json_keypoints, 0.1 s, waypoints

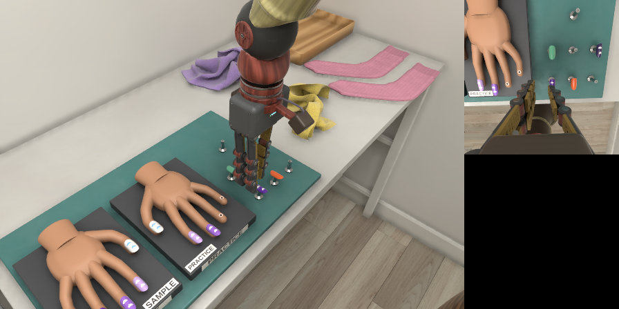R 469 -275 99, 1 1 -100, -39 -92 -1, 25. Camera 358 181 586, 23 -69 -68, -94 -33 2
{"arm": {"points": [468.1, -276.3, 219.1, 477.5, -254.5, 99.3, 460.0, -296.1, 98.9]}}

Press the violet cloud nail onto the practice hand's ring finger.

{"arm": {"points": [459.7, -297.7, 206.4, 468.1, -276.5, 86.4, 451.0, -318.4, 86.3]}}
